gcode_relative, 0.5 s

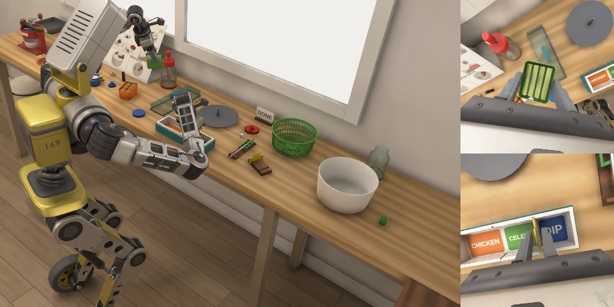R 492 -27 49, 35 11 -93, 30 -96 0, 18. L 507 331 245, 40 3 -91, -37 -91 -19, 59. Base. Camera -325 -1254 1081, 51 62 -60, 81 -59 8

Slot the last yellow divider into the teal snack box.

T1 G91 G1 X3.7 Y-7.3 Z32.9 A0.0 B0.0 C-1.0 S18.2
T2 G91 G1 X0.0 Y0.0 Z0.0 A0.0 B0.0 C0.0 S55.7
